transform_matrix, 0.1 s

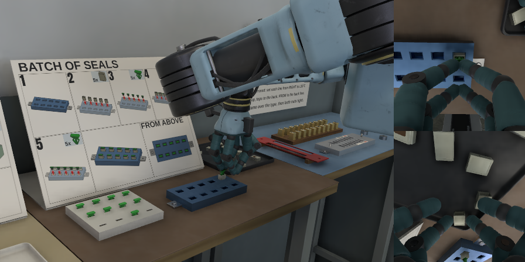R 429 -241 20, -4 20 -98, -98 -21 0, 37, tips 19 -26 111, 19 27 111, -19 17 131, -19 -16 131. L 375 -118 55, 0 0 -100, -28 -96 0, 0, tips 19 7 131, 19 -8 131, -19 -5 130, -19 5 130. Base. Camera 2 727 394, 46 -84 -27, -86 -50 8
right matrix: 0.206 -0.978 -0.044 0.429 -0.956 -0.210 0.204 -0.241 -0.208 0.000 -0.978 0.020; gripper: 0.037; thumb: 0.019 -0.026 0.111; index: 0.019 0.027 0.111; middle: -0.019 0.017 0.131; ring: -0.019 -0.016 0.131
left matrix: 0.959 -0.284 0.001 0.375 -0.284 -0.959 0.002 -0.118 0.000 -0.002 -1.000 0.055; gripper: 0.000; thumb: 0.019 0.007 0.131; index: 0.019 -0.008 0.131; middle: -0.019 -0.005 0.130; ring: -0.019 0.005 0.130
base: 0.000 0.000 0.000

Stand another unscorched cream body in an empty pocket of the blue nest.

right matrix: 0.206 -0.978 -0.044 0.429 -0.956 -0.210 0.204 -0.241 -0.209 0.000 -0.978 0.020; gripper: 0.036; index: 0.019 0.026 0.110; ring: -0.019 -0.016 0.130
left matrix: 0.959 -0.284 0.000 0.375 -0.284 -0.959 0.002 -0.118 0.000 -0.002 -1.000 0.045; thumb: 0.019 -0.008 0.123; index: 0.019 0.016 0.118; middle: -0.019 0.015 0.118; ring: -0.019 -0.016 0.118
